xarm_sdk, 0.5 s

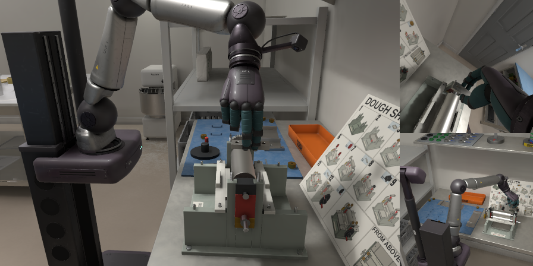R 496 -308 230, 0 5 -100, -5 -100 -5, 15, tips 14 31 124, 23 62 125, 7 61 125, -10 43 56, -22 42 51. Base. Camera 450 -843 439, -9 94 -34, 100 8 -2
arm.set_servo_cartesian([495.9, -308.4, 229.6, -176.9, 0.4, -3.1])
arm.set_gripper_position(136)
arm.move_thumb(14.4, 31.0, 124.3)
arm.move_index(23.5, 61.8, 125.0)
arm.move_middle(6.6, 60.9, 125.3)
arm.move_ring(-9.8, 43.0, 56.0)
arm.move_little(-21.9, 41.8, 50.6)
base.move(0.0, 0.0, 0.0)

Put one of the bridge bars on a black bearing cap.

arm.set_servo_cartesian([486.4, -340.4, 201.6, -179.9, 0.4, 0.0])
arm.set_gripper_position(3)
arm.move_thumb(14.9, 45.0, 120.3)
arm.move_index(22.9, 56.3, 123.2)
arm.move_middle(5.9, 53.2, 122.1)
arm.move_ring(-10.0, 42.9, 55.9)
arm.move_little(-21.3, 41.4, 50.9)
base.move(-0.1, -0.1, 0.0)
